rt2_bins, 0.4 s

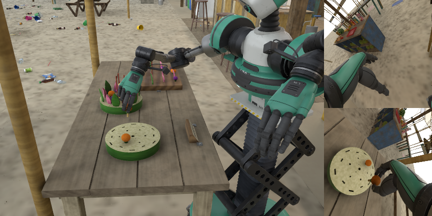R 523 -183 120, 28 -19 -94, 54 84 -1, 30, tips 15 23 124, 24 68 125, 6 68 125, -9 40 62, -21 40 56. L 350 401 280, -1 0 -100, -94 -34 0, 96, tips 15 12 123, 21 -106 124, 4 -106 125, -13 -107 122, -28 -104 102. Base. Camera 771 780 612, -34 -83 -45, -93 38 0

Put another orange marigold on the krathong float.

0 132 130 93 129 127 127 216 128 128 128 128 128 128 128 128 128 128 128 128 128 128 128 128 128 128 128 128 128 0 128 128 128 128 128 128 128 128 128 128 128 128 128 128 128 128 128 128
